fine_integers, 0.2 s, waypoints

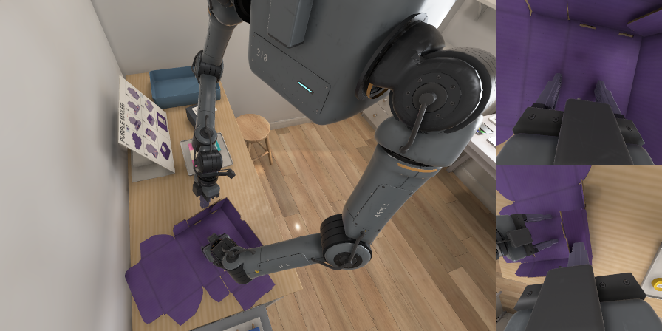R 286 -81 137, 25 11 -96, 1 -99 -11, 0. L 327 26 20, 0 -48 -88, -100 0 0, 66. Base. Camera 423 295 930, -38 -44 -81, -80 60 6
28570,-8113,13680,-30073,100,-3836,0,32748,2645,1986,19414,-19468,4977,6601,0,0,0

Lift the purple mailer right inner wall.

28339,-10137,15590,-30590,3,-4919,1100,32299,2740,1941,19507,-19462,4895,6600,-3,0,-1
